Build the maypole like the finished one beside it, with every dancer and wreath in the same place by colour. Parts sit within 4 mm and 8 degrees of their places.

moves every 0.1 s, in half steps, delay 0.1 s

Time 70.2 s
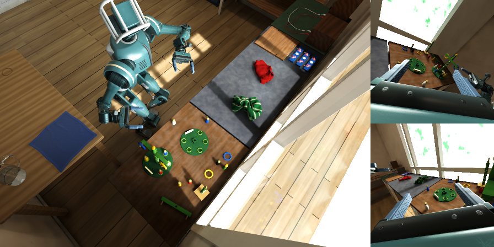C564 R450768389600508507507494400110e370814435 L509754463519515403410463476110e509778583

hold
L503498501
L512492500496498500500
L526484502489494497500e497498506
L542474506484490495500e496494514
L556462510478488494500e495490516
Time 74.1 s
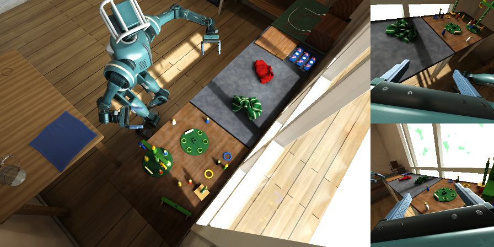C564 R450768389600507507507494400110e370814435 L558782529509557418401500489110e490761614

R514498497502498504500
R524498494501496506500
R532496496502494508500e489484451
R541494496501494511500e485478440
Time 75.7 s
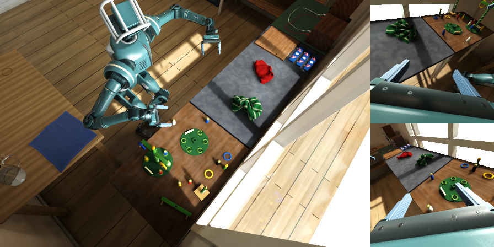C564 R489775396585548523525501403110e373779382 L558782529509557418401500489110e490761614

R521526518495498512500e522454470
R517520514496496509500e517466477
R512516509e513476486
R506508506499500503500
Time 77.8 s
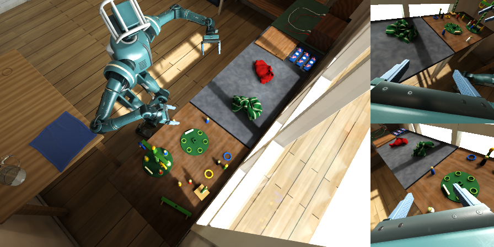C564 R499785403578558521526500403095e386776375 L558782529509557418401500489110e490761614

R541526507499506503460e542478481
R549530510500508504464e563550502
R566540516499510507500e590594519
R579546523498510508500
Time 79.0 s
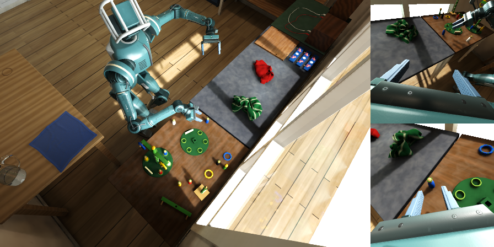C564 R541810414572569504506500400046e434796386 L558782529509557418401500489110e490761614

R515510503
hold
hold
R512516500
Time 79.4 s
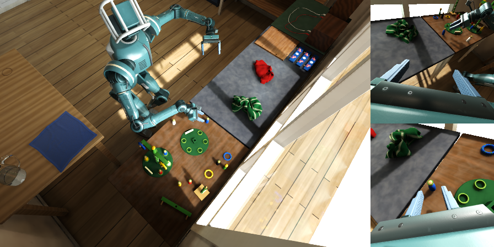C564 R544812415572570503505499400046e437797389 L558782529509557418401500489110e490761614

R524534503
R531544506
R532542505502500499500
R529536503
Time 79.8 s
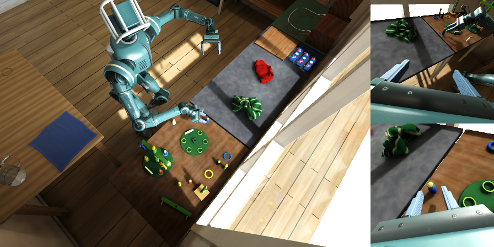C564 R549819415572569503505500400046e440799392 L558782529509557418401500489110e490761614

R524530503502500499500
R517524502
R513518502
hold
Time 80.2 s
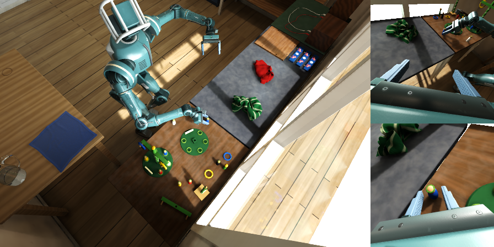C564 R554825416572569504505501400046e443800395 L558782529509557418401500489110e490761614

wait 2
R500500500500500500460
R500502500500500500460
R500500500500500500460
hold
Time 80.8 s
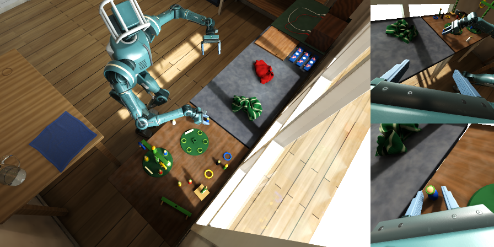C564 R555826416572569504504501400046e443800396 L558782529509557418401500489110e490761614

hold
R500500500
R500500500500500500463
hold
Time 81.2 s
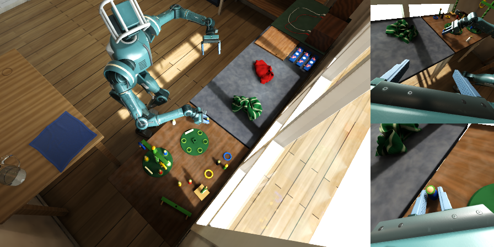C564 R555826416572569504504501400024e443800396 L558782529509557418401500489110e490761614

hold
hold
R500490500
R500470500
R496448489500502500500
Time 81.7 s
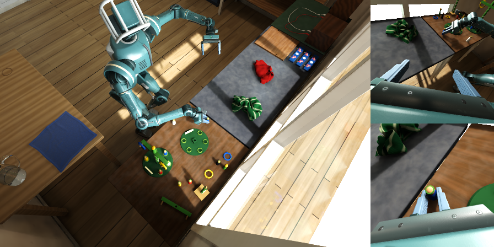C564 R555825416572569504504501400023e443800396 L558782529509557418401500489110e490761614

R487434468500504500500
R477440442500508500500
R468462417501514502500
R461480400500520500500
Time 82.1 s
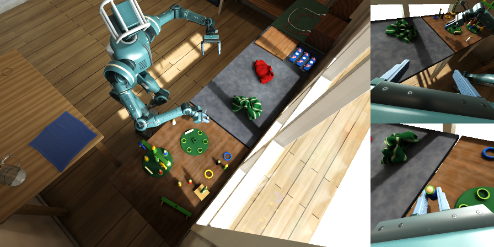C564 R552813409572569501501501400023e442796391 L558782529509557418401500489110e490761614

R459490397500522500500
R460490399498522501500
R460490399498522501500
R460492401498520501500
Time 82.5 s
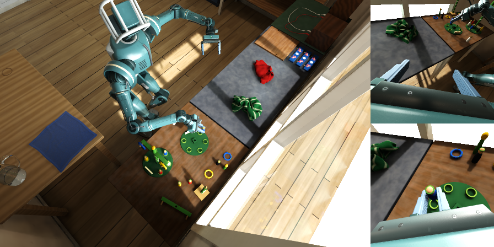C564 R543809387571569490486501401023e433792383 L558782529509557418401500489110e490761614

R462494405500518500500
R468506422500516500500
R477522442500510500500
R484534463498506501500
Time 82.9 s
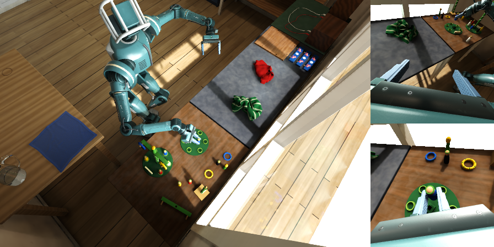C564 R536809367569569480472500404023e425789378 L558782529509557418401500489110e490761614

R493536483
R498528496500500500500
hold
hold
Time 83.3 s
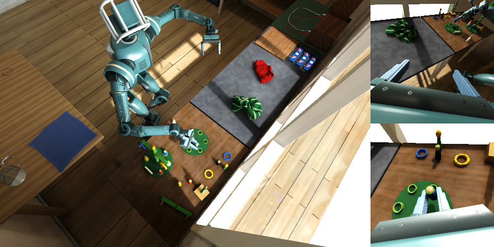C564 R534816362568570478470500405023e422790378 L558782529509557418401500489110e490761614

hold
R515508499
R528516494
R530518493499500498500
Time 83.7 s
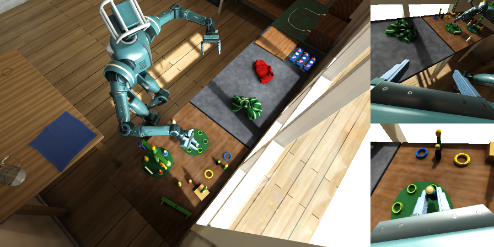C564 R535816362569570478470500405023e423790379 L558782529509557418401500489110e490761614

R526512493
R516510496
R506510499
R502510499
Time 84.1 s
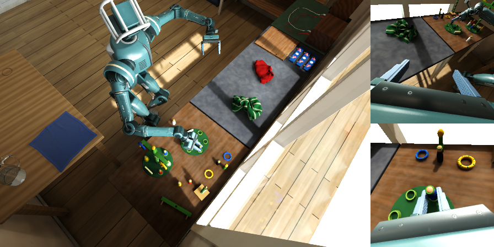C564 R540820361569569478470500405023e428791381 L558782529509557418401500489110e490761614

R500508500
R500510500
R501510502
R501512502
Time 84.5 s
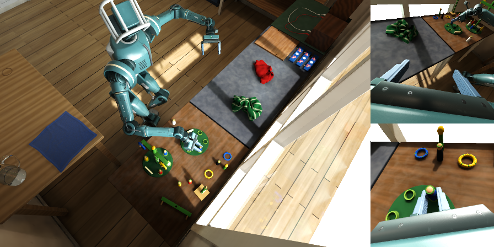C564 R541822360569569478470500405023e428792382 L558782529509557418401500489110e490761614

R500514500
R500514500
hold
hold
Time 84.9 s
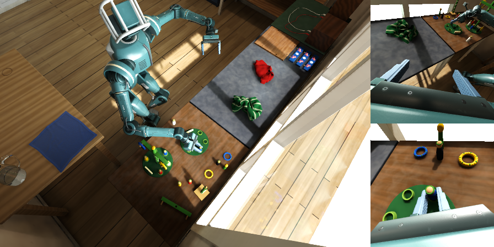C564 R541824360569569478470500405023e429793382 L558782529509557418401500489110e490761614

R498500501500500500523
hold
hold
hold
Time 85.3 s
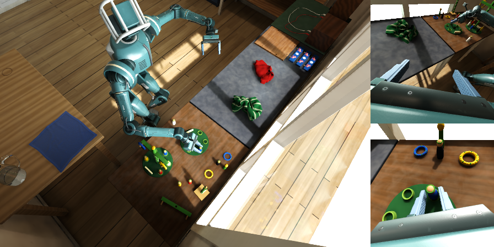C564 R541824361569569478470500405036e428793382 L558782529509557418401500489110e490761614

hold
hold
R498496501
R487482505
R472464511
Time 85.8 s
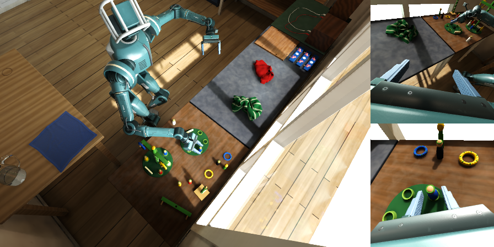C564 R540824361569569478470500405046e428793382 L558782529509557418401500489110e490761614

R454448520501498502500
R439444531501494502500
R428458551503486505500
R422478570503480510500
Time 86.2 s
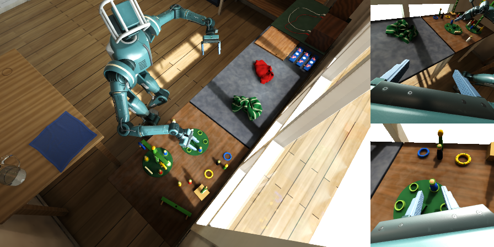C564 R531813365569569479472500404046e419789377 L558782529509557418401500489110e490761614

R422492579503474510500
R422500582502472512500
R421502584502470512500
R421502584502470512500
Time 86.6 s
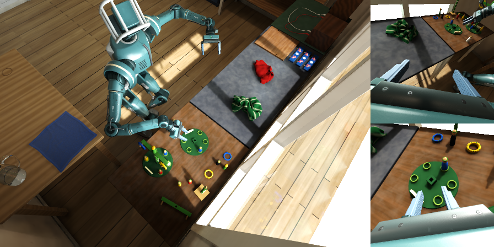C564 R514810381566574492489499401046e404780373 L558782529509557418401500489110e490761614

R423502581502472512500
R429502575500474512500
R434502568501476511500
R443500559500480509500
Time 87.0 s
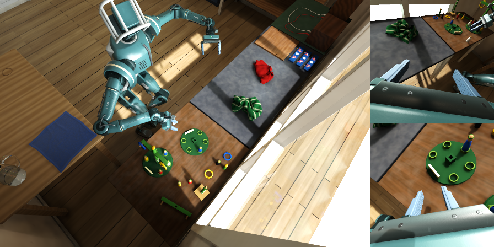C564 R497811398560580505510499400046e394766369 L558782529509557418401500489110e490761614

R456500545498486505500
R466500534500490504500
R481500520
hold
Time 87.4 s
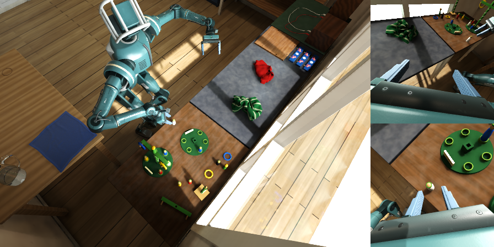C564 R487811409555583511521499402046e391751368 L558782529509557418401500489110e490761614

hold
hold
R510518501
R519536506
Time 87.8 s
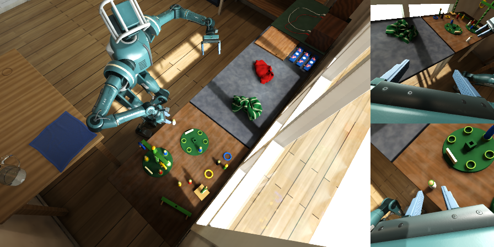C564 R486811409554583512522500402046e392749368 L558782529509557418401500489110e490761614

R525546509 L501500497
R528548510501500502500
R525544509
R521536505502500499500
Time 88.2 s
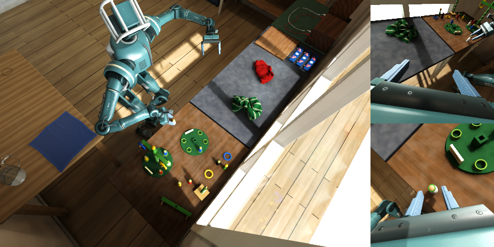C564 R491820411554583513522501402046e394774372 L558782529509557418401500489110e490761614

R515528503
R511520503
hold
hold
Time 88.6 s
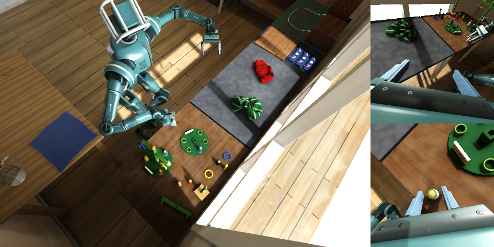C564 R495827412554583513522502402046e396782374 L558782529509557418401500489110e490761614

R500500500
hold
R500500500500500500460
R500500500500500500460
R500500500500500500460
R500500500500500500465
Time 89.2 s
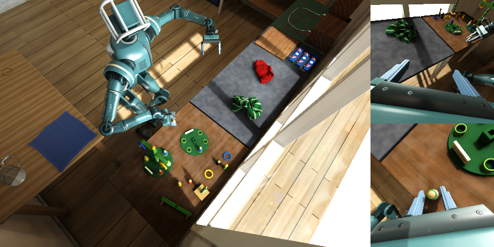C564 R495827412555583513522501402035e396782375 L558782529509557418401500489110e490761614

hold
hold
R500496500
R500480500
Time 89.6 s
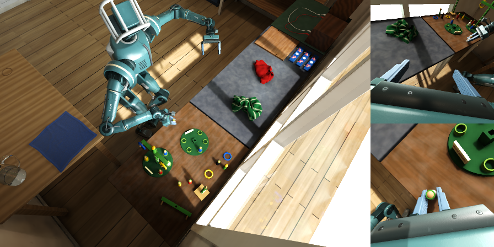C564 R495827412555583513522501402023e396782375 L558782529509557418401500489110e490761614

R501462497
R507444485500504500500
R517436468500512500500
R531448440500528500500
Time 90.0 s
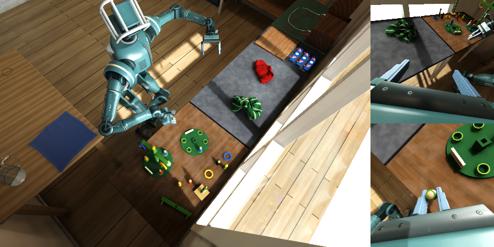C564 R495819411555583513521501402023e397779373 L558782529509557418401500489110e490761614

R542470413500544500500
R546484400498556501500
R545490398498560501500
R544492401497560499500
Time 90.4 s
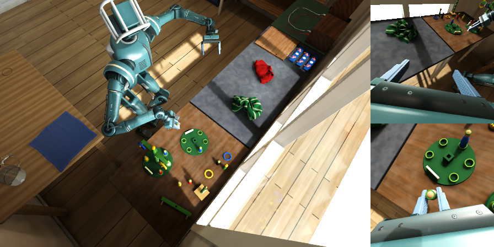C564 R502811397556583500497502400023e403781373 L558782529509557418401500489110e490761614

R539494405497556499500
R537498414498550501500
R530504426498540501500
R524518444497526499500
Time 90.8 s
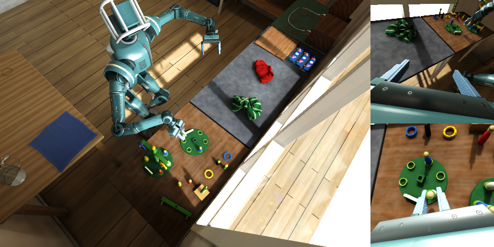C564 R513810373548583474451501413023e415786375 L558782529509557418401500489110e490761614

R517532464497516499500
R508536482
R502530495
R500518500
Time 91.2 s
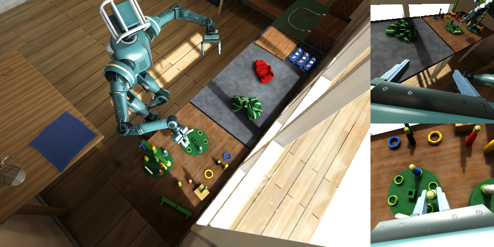C564 R517815364544583466439500421023e420788377 L558782529509557418401500489110e490761614

R500506500
hold
hold
R511504492
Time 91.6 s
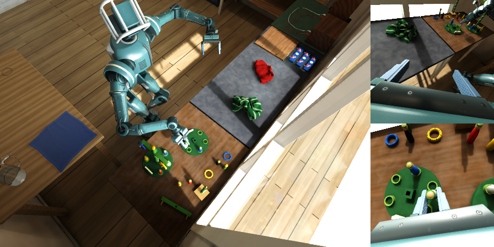C564 R517818364544583466439500421023e419789378 L558782529509557418401500489110e490761614

R523510483502500499500
R524514482
R521512484
R513510491500500500500
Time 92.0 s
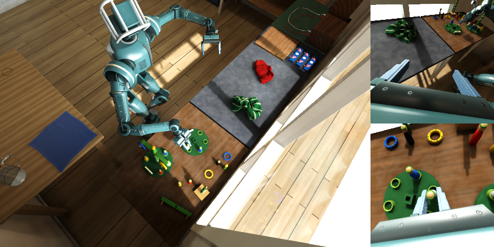C564 R520820361544583467439501421023e423790379 L558782529509557418401500489110e490761614

R505510497
R500510500
R500508500
R500508500
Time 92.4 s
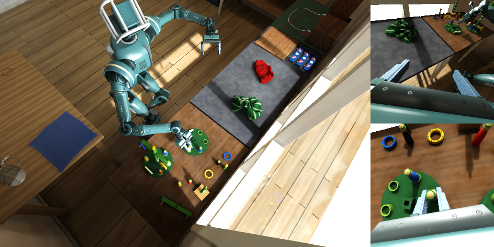C564 R522822360544583467439501421023e424790379 L558782529509557418401500489110e490761614

R500510500
R502512499
R500516500
hold
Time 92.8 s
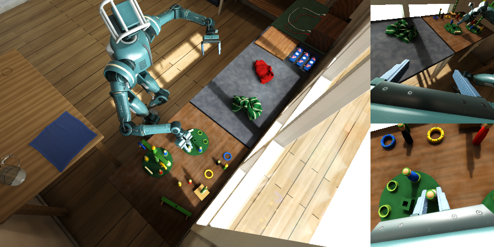C564 R522824360545583467439501421023e424791380 L558782529509557418401500489110e490761614

hold
R500502500501500502523 L506510478505488502460
R498498501 L512520455510476501460
R492480507500500500500 L518528433514462504460
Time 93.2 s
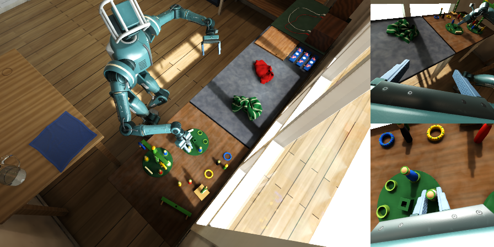C564 R522825360544583467439501421027e424791380 L559783527512558420401500485105e491761613

R483456511499500498500 L522532424516450505460
R476436515499498498500 L520532420517446507460
R471418518499496498500 L520534420518442508468
R470408512499486498500 L520530428514446508500
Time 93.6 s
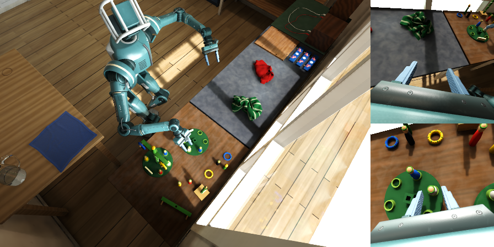C564 R519816362545583467440501420046e421788378 L563790511534568435411500454069e499763606

R471396505498474496500 L516526434511454508500
R473394497497468495500 L512520448508464507500
R476396493497464495500 L510516460506474503500
R477396492499462494500e472456481 L506510478504484503500
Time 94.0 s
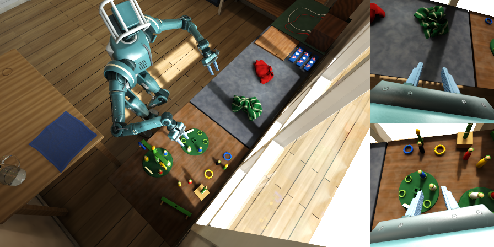C564 R512795364552581473454500411046e414779372 L566796497548576455432500427046e510766590

R477396492498464492500 L502504492
R477398492498464492500
R477402492499466494500
R478412494499470494500
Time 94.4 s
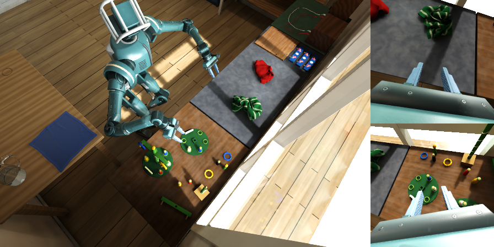C564 R507772362562577488480500402046e409769368 L567797494550577460437500422046e512767585

R481424494500476496500
R485438494501482497500
R489454497501488497500
R495474498501494497500
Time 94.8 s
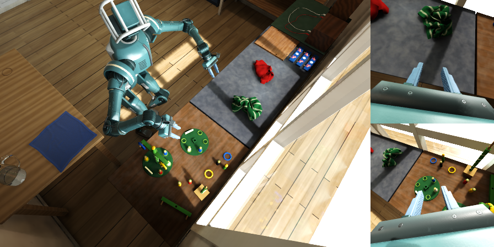C564 R503755361566575500499500400046e410763367 L567797494550577460437500422046e512767585

R497490499
R500498500500500500500
hold
hold
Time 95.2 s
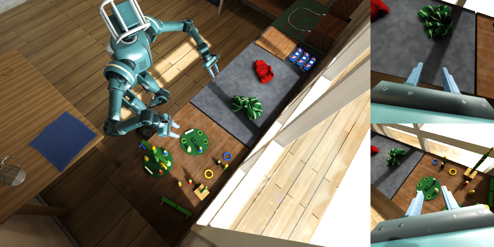C564 R502751361567574502502500400046e411762367 L567797494550577460437500422046e512767585

hold
hold
L498502501
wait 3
B500499500
B500493500
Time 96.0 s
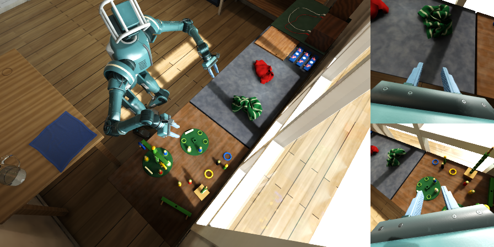C564 R502752361567574502502500400046e411762367 L567797494550577460437500422046e512768585

B499485500
L501500497 B499477500
R498502496 B499472500
B499472500
